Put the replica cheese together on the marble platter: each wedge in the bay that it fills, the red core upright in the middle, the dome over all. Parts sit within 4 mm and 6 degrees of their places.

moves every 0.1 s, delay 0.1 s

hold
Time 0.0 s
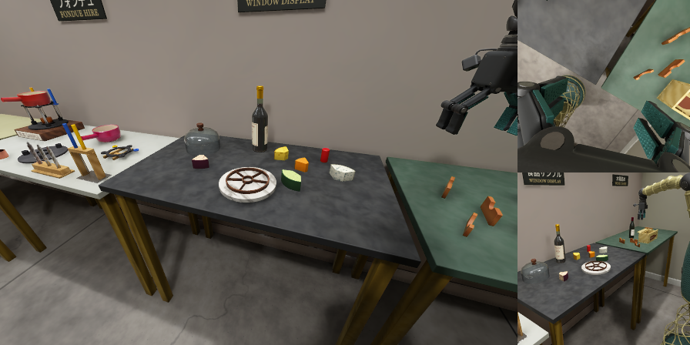C531 R618538361500600501600500495112e533460276 E503531

Re504498496
Re511494490
Re511494490
R500499499
hold
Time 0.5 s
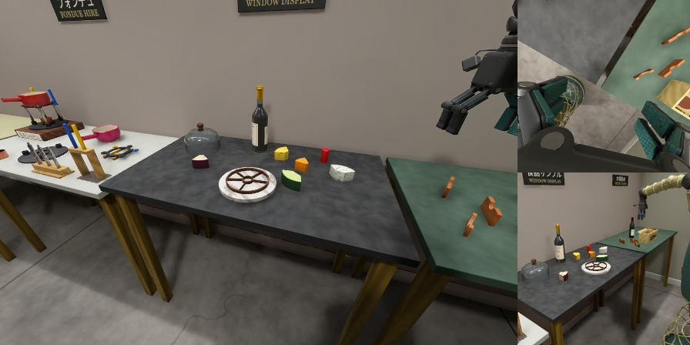C531 R618538361500600501600500495112e537459273 E503531

hold
hold
hold
R500500500 B500500501
B501500506
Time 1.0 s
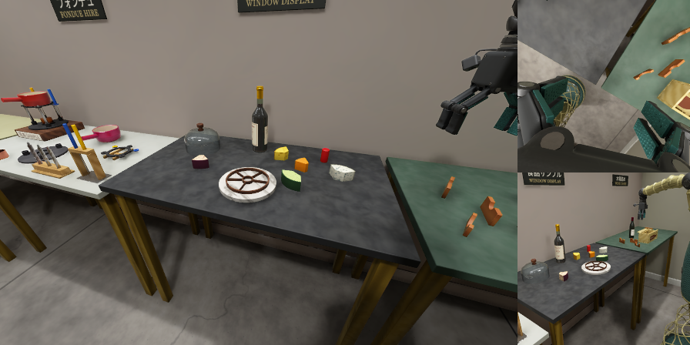C531 R618538361500600501600500495112e537459273 E503531

B503500514
B504500523
R498500502 B505500531
B507500539
B509500547
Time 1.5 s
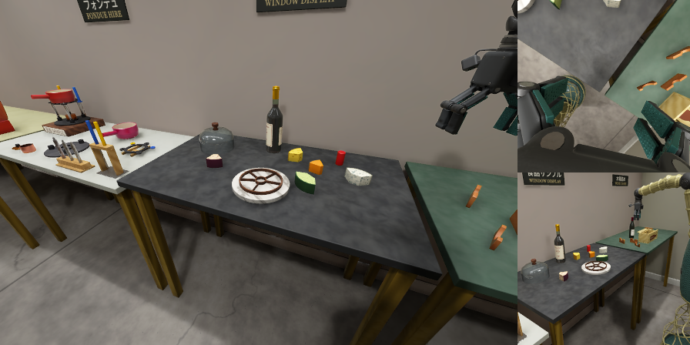C530 R617538361500600501600500495112e537459273 E503531

R499500501 B510500554
B511501560
B512501566
R498500500 B513501571
R498500501 B513501575
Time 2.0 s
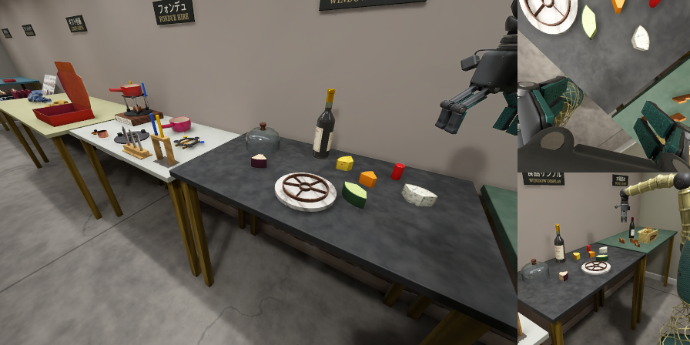C531 R617538361500600501600500495112e538459271 E503531

B514501578
B515501580
B515501582
B515501582
B515501581
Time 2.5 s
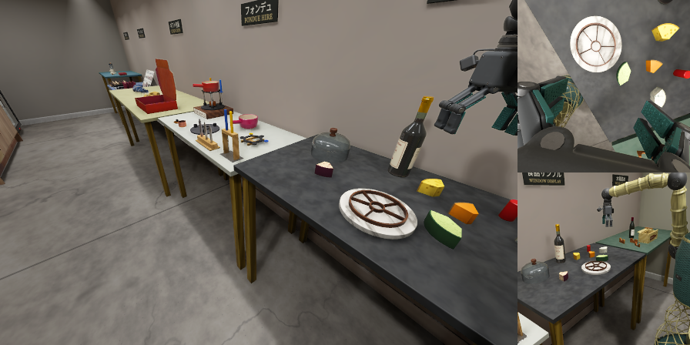C531 R617538361500600500600500495112e536459273 E503531

B514501580
B514501578
B514501574
B513501569
B511501564
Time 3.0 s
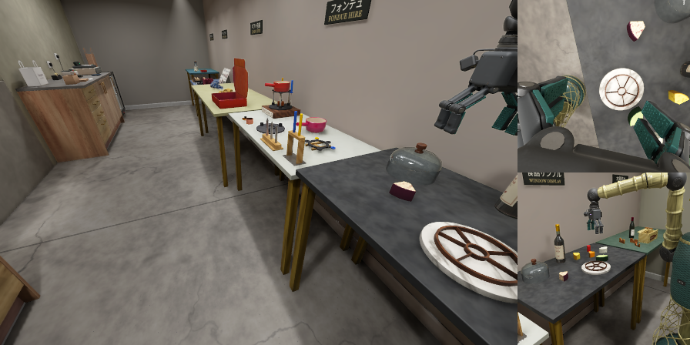C531 R617538361500600500600500495112e538459271 E503531

B510501558
R500499498 B510501552
B509501545
R501500500 B507501537
B505501528
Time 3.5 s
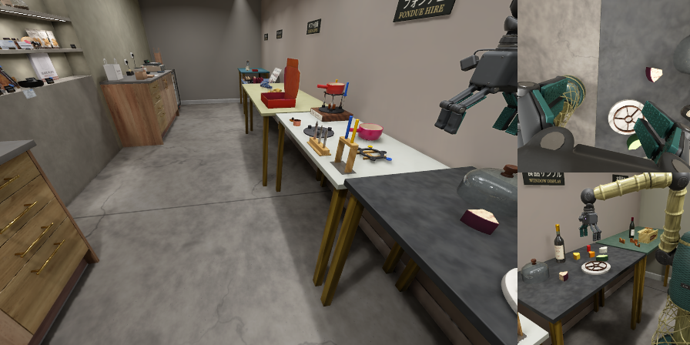C531 R617538361500600500600500495112e537459272 E503531

R501499498 B503501520
B502501511
R501500498
hold
hold
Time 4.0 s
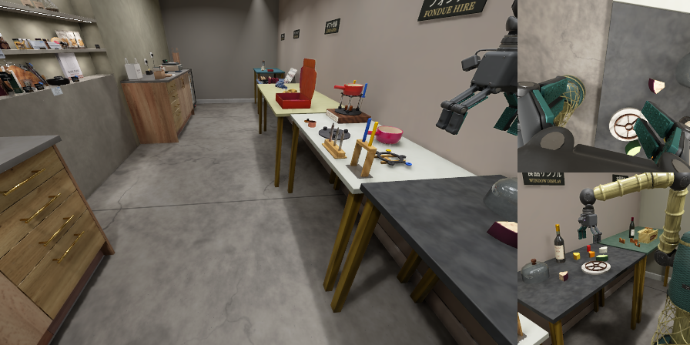C531 R618538361500600501600500495112e537459273 E503531

hold
hold
B500500500 E496500
E479500
E450500
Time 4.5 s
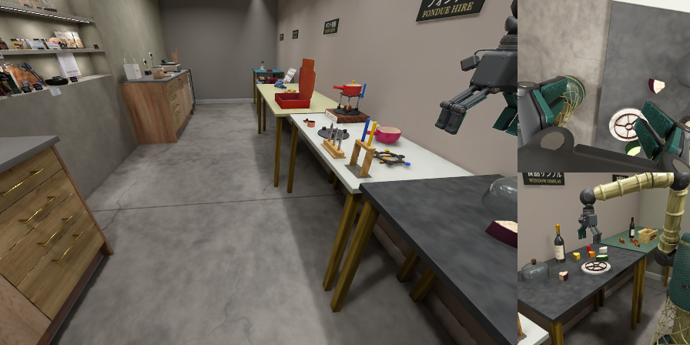C531 R612538366500600501600500500112e535459274 E501531

E417501
E387501
E365501
E352501
E349501
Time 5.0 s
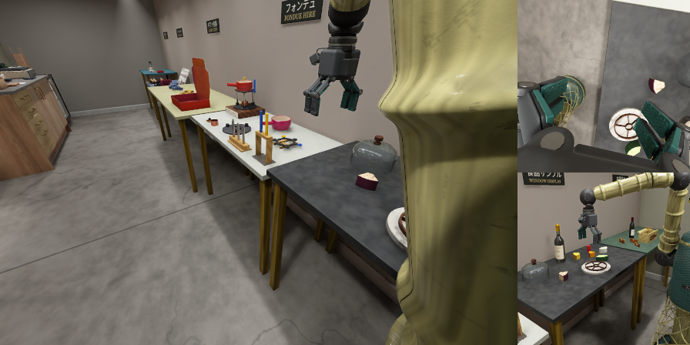C531 R521538403499600500585500553112e506458285 E468531

E357501
E376501
E404501
E439500
hold
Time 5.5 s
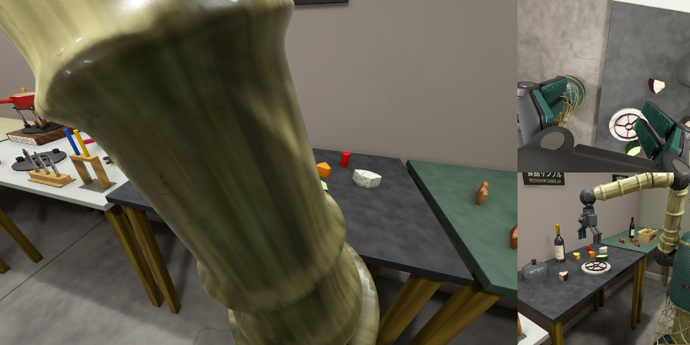C531 R415538381499600500537500593112e473458276 E432532

hold
hold
hold
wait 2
R504502502500502500500
R509506504500505500477
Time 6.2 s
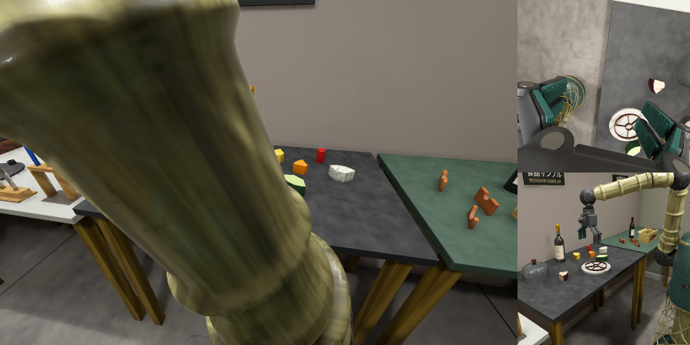C531 R410538378499600500534500594112e471458275 E430532

R517512508500510500500
R524516513500515500500
R534519518500518500500
R541521522500520500500e495501507
R547522525500521500500e495502511
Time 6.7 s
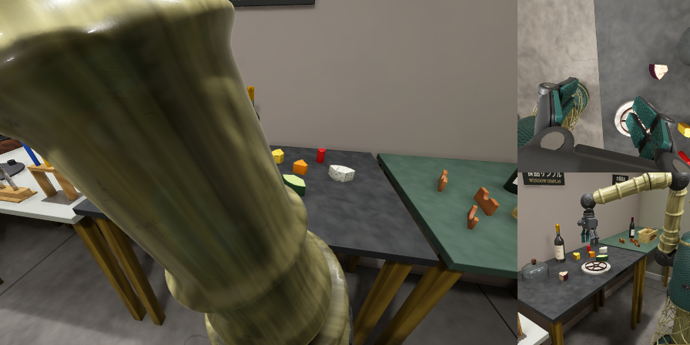C531 R425547386499600500559501581089e469459277 E430532

R550522527500522499500e496501516
R551522528500522499500e497501519
R551521527501521499500e497501521
R552522527501521499500e495503524
R552522527500522500500e479510525
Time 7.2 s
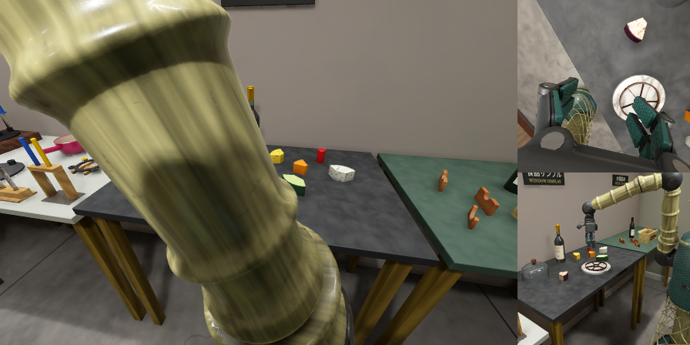C531 R449558400499600500584501554089e468459289 E430532

R551522528500522500500e477512529
R550522528501521499500e487509534
R552522528500521499500
R552522527500521499500
R551522528500521499500
